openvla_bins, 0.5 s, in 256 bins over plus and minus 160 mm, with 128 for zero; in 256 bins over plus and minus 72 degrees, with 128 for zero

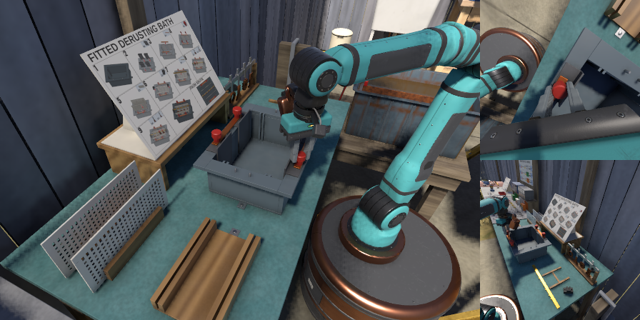R 154 -12 760, 0 76 65, -95 21 -25, 27. Base. Camera 639, 0 -76 -65

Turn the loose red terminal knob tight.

129 128 128 129 204 193 0 128 128 128
